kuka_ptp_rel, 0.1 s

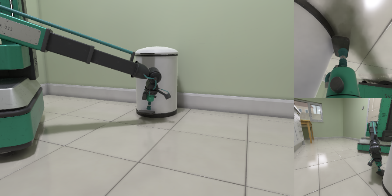R joints -87 70 160 189 19 -74 -159, 34 774 64, -31 -3 -95, 83 -51 -25, 40. Torso joints 26. Camera 1096 376 371, -92 34 -21, 35 94 -1

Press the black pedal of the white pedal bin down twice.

PTP_REL {A1 -0.01, A2 -0.50, A3 1.8, A4 1.8, A5 0.04, A6 0.47, A7 -0.15}
